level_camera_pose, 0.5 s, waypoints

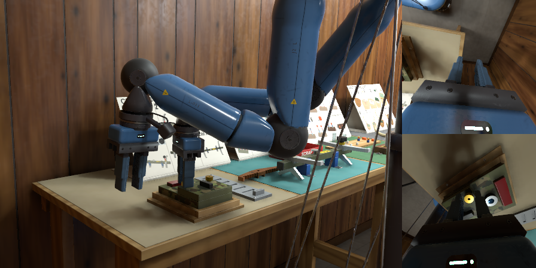R -33 325 1077, 0 100 0, -36 0 93, 30. L -145 262 841, -10 99 0, -74 -8 -67, 30. Base. Camera 1226, 0 18 98, 100 -2 0
R492581519500600500464500593030 L464566460490599500426492433030 B500500500

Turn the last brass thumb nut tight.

R492581519500600500402500521030
